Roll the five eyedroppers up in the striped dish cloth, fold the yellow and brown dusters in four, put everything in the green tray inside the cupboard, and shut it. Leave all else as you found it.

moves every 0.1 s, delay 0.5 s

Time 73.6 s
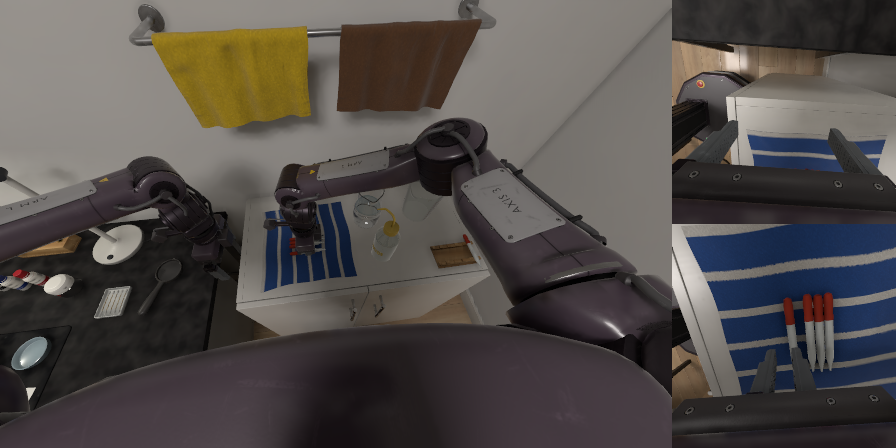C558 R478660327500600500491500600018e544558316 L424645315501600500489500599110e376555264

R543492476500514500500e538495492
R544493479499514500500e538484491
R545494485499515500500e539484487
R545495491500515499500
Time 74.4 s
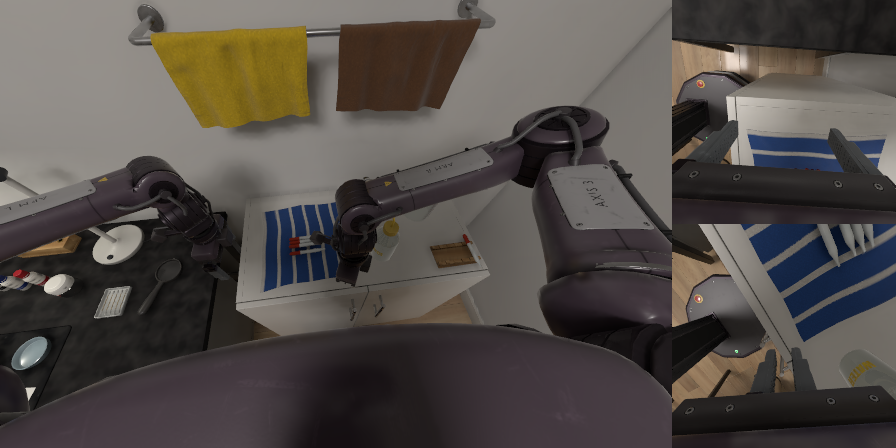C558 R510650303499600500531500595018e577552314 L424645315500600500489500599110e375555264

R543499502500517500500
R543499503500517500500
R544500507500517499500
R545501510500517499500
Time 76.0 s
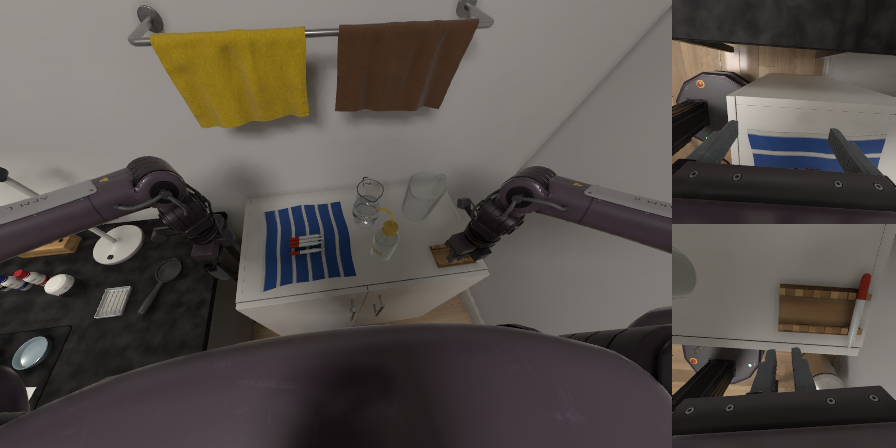C558 R586652318500600500596500527018e625551264 L423645315500600500489500599110e375555264

R515508510
R511505505500501499500
R505501503
R501500500
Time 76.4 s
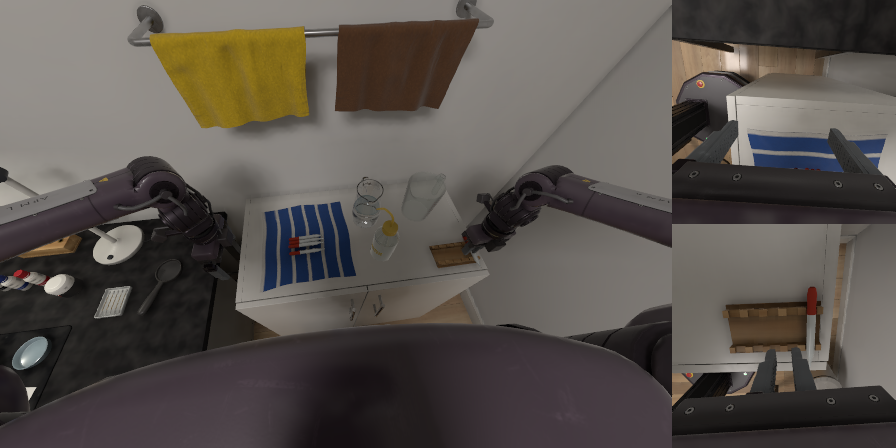C558 R602659326500600500598500518018e624552266 L423645315500600500489500599110e375555264

hold
hold
hold
hold
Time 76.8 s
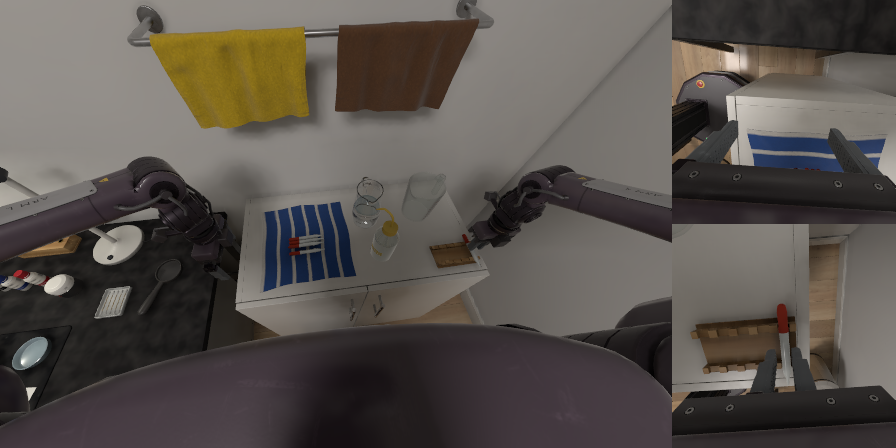C558 R610663331500600500599500515018e623552270 L423645315500600500489500599110e375555264

R498499499
hold
R498499498
hold
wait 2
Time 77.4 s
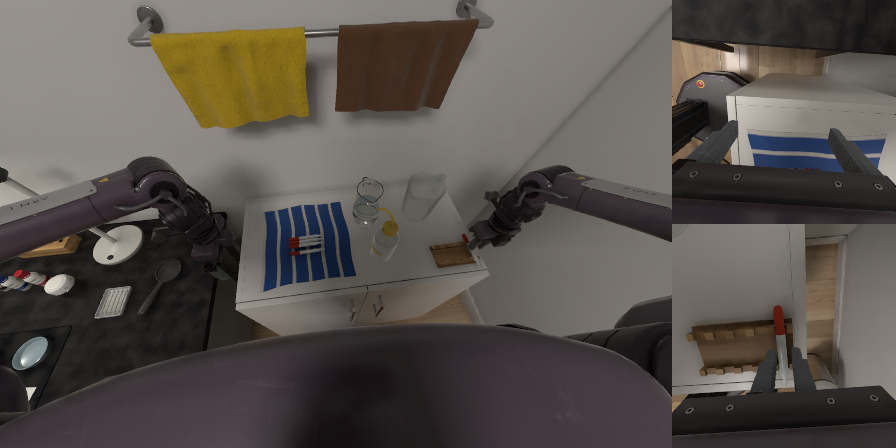C558 R611663332500600500599500514018e623552271 L423645315500600500489500599110e375555264

R500503499
R500507499
R499509499
R499508500
R500507499
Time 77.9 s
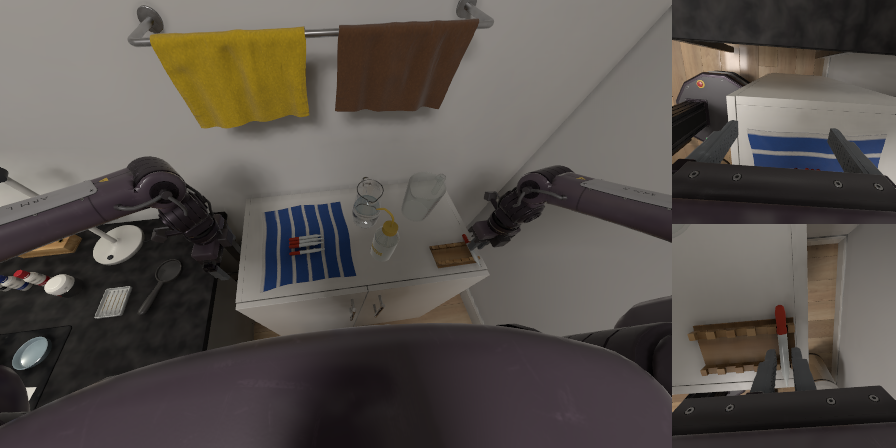C558 R610663332500600500599500514018e623552271 L423645315500600500489500599110e375555264

R499506499
R499503499
hold
hold
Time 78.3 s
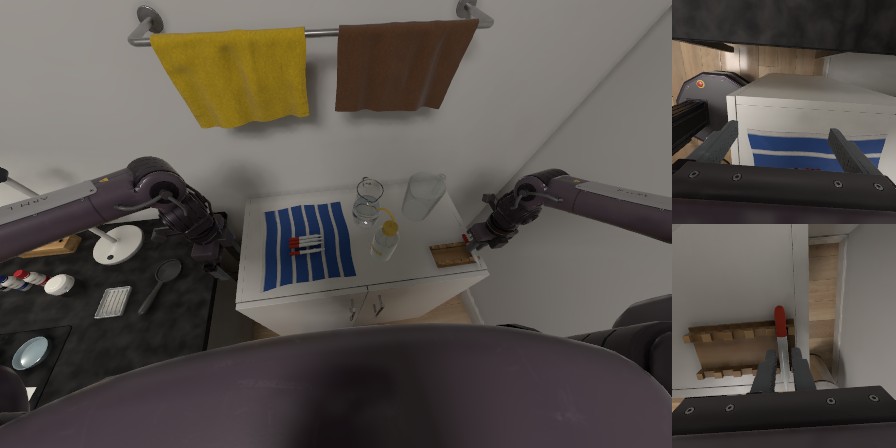C558 R610666332500600500599500515018e622553272 L423645315500600500489500599110e375555264

R500499499500501500497
hold
R499499499
hold
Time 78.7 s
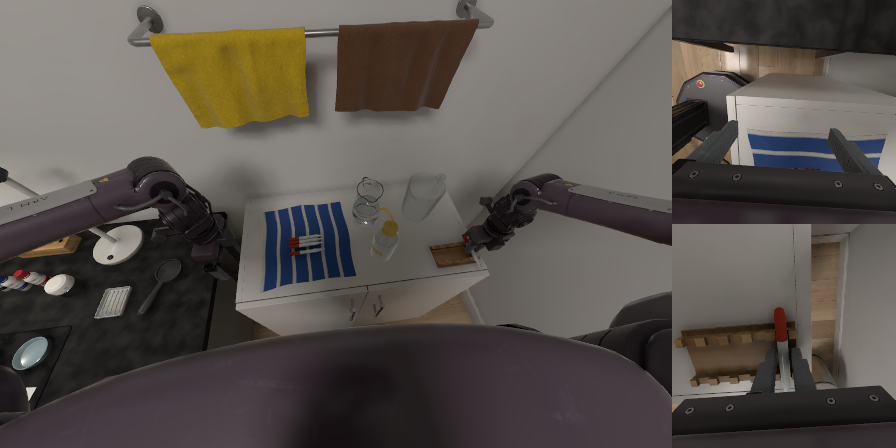C558 R610669331500600500599500514018e622554273 L423645315500600500489500599110e375555264

R499499499501500500497
hold
R500499499500500500497
hold
hold
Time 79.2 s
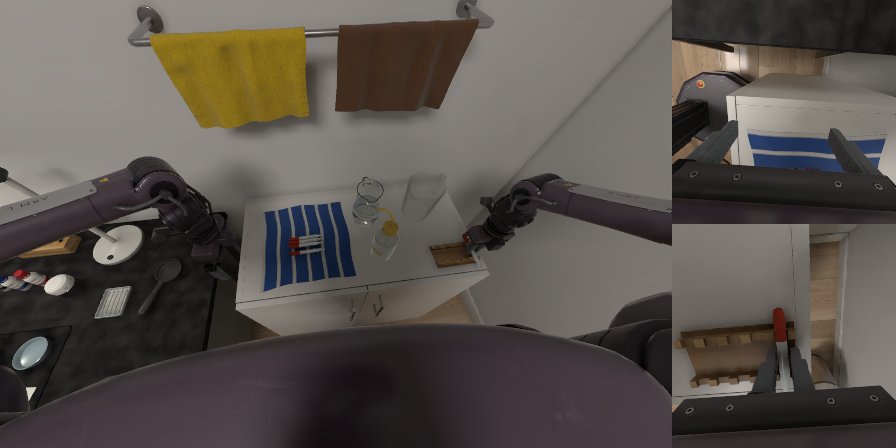C558 R610669332500600500599500514015e622554273 L423645315500600500489500599110e375555264

hold
R499489499
R498478498500499500500
R493474493500497500500
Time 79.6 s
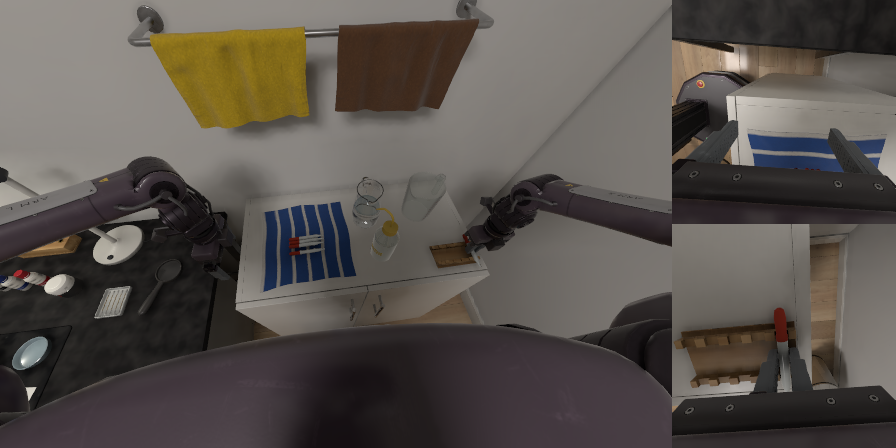C558 R610669332500600500599500514013e622554273 L423645315500600500489500599110e375555264

R486474488500495500500
R474477483500494500500
R464482478500494500500
R458487476500494500500
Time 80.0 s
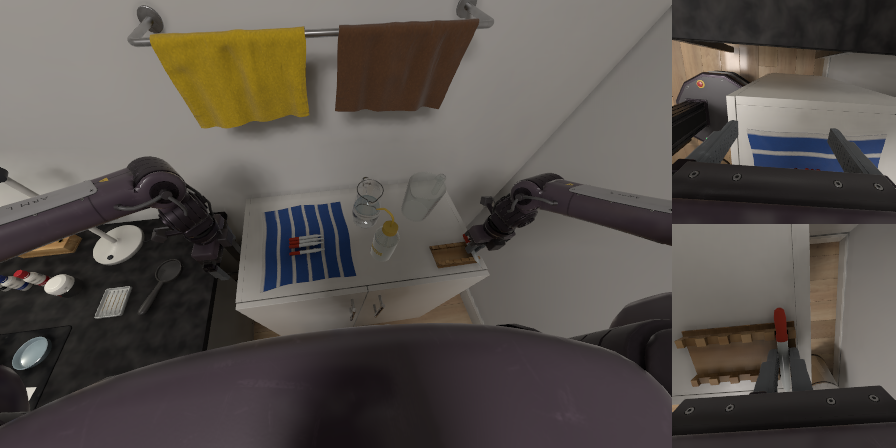C558 R610668332500600500599500514013e622553272 L423645315500600500489500599110e375555264

R456490475500493500500
R456491476500492500500
R455491477500490500500
R455492477499487500500e495497518
